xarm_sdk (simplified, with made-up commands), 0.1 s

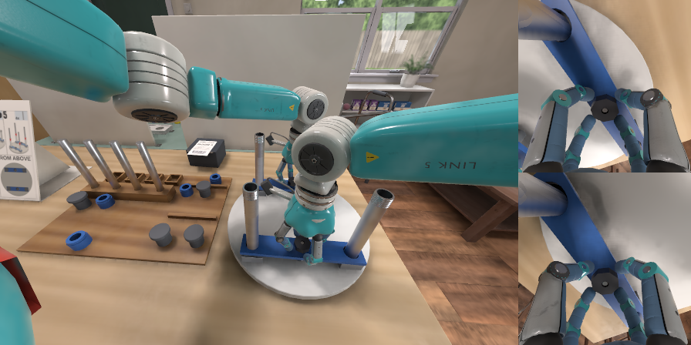R 364 78 853, 0 -1 -100, 67 -75 1, 40, tips 0 -26 123, 26 0 123, 0 27 123, -26 0 123. L 541 170 854, 0 1 -100, 72 69 0, 39, tips 0 26 123, 26 0 123, 0 -26 123, -27 0 123. Base. Head 32 36. Camera 150 46 1173, 69 43 -59, 53 -85 0
right.set_servo_cartesian([364.1, 77.5, 853.4, 179.7, 0.3, 41.7])
right.set_gripper_position(269)
right.move_thumb(0.0, -26.4, 123.3)
right.move_index(26.2, 0.0, 122.9)
right.move_middle(0.0, 26.9, 123.4)
right.move_ring(-26.2, 0.0, 123.0)
left.set_servo_cartesian([541.3, 170.1, 854.0, 179.8, -0.5, 133.5])
left.set_gripper_position(261)
left.move_thumb(0.0, 26.2, 122.7)
left.move_index(26.2, 0.0, 123.3)
left.move_middle(0.0, -26.0, 122.7)
left.move_ring(-26.8, 0.0, 122.9)
base.move(0.0, 0.0, 0.0)
head.move(32.0, 36.0)

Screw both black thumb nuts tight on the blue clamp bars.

right.set_servo_cartesian([365.1, 77.6, 853.6, 179.6, 0.1, 41.4])
right.set_gripper_position(200)
right.move_thumb(0.0, -21.4, 123.3)
right.move_index(21.2, 0.0, 122.9)
right.move_middle(0.0, 20.9, 123.5)
right.move_ring(-21.2, 0.0, 123.0)
left.set_servo_cartesian([541.9, 170.5, 854.4, 179.8, -0.5, 132.8])
left.set_gripper_position(212)
left.move_thumb(0.0, 22.2, 122.7)
left.move_index(21.2, 0.0, 123.3)
left.move_middle(0.0, -22.0, 122.7)
left.move_ring(-22.8, 0.0, 122.9)
